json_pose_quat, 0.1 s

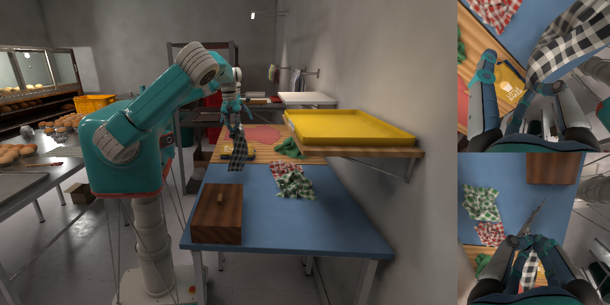R 406 24 285, 8 -2 -100, -61 79 -7, 0, tips 0 -6 122, 4 0 124, 0 5 121, -8 0 122. L 439 209 279, 8 -1 -100, -8 -100 0, 0, tips 0 7 120, 76 0 122, 0 -5 118, -75 0 122. Base. Camera 327 -928 567, 6 92 -38, 100 -7 -2
{"right": {"position": [0.406, 0.024, 0.285], "rotation": [0.035, -0.326, 0.944, -0.024], "gripper": 0.000, "thumb": [0.000, -0.006, 0.122], "index": [0.004, 0.000, 0.124], "middle": [0.000, 0.005, 0.121], "ring": [-0.008, 0.000, 0.122]}, "left": {"position": [0.439, 0.209, 0.279], "rotation": [0.003, 0.998, -0.041, 0.039], "gripper": 0.000, "thumb": [0.000, 0.007, 0.120], "index": [0.076, 0.000, 0.122], "middle": [0.000, -0.005, 0.118], "ring": [-0.075, 0.000, 0.122]}, "base": [0.000, 0.000, 0.000]}

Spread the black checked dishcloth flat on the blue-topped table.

{"right": {"position": [0.426, 0.021, 0.283], "rotation": [0.060, -0.318, 0.946, -0.036], "thumb": [0.000, 0.022, 0.098], "index": [-0.035, 0.000, 0.079], "middle": [0.000, -0.029, 0.085], "ring": [0.030, 0.000, 0.085]}, "left": {"position": [0.461, 0.210, 0.278], "rotation": [0.005, 0.996, -0.052, 0.066], "thumb": [0.000, -0.015, 0.102], "index": [0.076, 0.000, 0.121], "middle": [0.000, 0.025, 0.091]}}
